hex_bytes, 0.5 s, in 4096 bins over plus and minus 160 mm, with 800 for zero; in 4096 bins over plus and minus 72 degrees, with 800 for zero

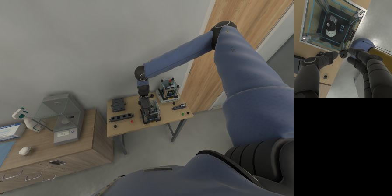R -16 687 459, 3 100 -5, 55 -6 -84, 28, tips 0 -27 176, 15 24 178, -15 24 178. Base. Head -14 48. Camera 855, 0 75 67, 100 0 0

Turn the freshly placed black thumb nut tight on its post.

7EE8037F980685D1EDD04800800800800800800800800800800800800800800
